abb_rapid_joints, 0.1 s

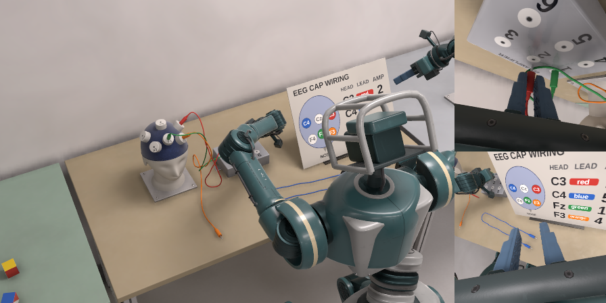R joints 133 87 -83 105 -60 93 11, 370 -369 1124, 53 45 -71, 42 -87 -24, 27. L joints 106 3 -121 71 -111 72 -76, 647 72 846, 62 33 -71, -48 87 -1, 11. Torso joints 248. Base. Camera -714 753 2116, 69 -32 -66, -45 -89 -3
T_ROB_R: MoveAbsJ [133.3,87.2,-83.1,105.4,-60.5,93.3,11.3], vmax, fine, tool0;
T_ROB_R: g_MoveTo 27.1;
T_ROB_L: MoveAbsJ [105.6,3.5,-121.3,70.6,-110.8,71.9,-76.3], vmax, fine, tool0;
T_ROB_L: g_MoveTo 11.1;
Set_torso [248.1];
Set_base [0.0,0.0,0.0];

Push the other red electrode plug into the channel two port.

T_ROB_L: MoveAbsJ [104.9,3.2,-121.7,70.3,-111.3,71.6,-75.7], vmax, fine, tool0;
T_ROB_L: g_MoveTo 0.1;
Set_base [0.0,0.1,0.0];
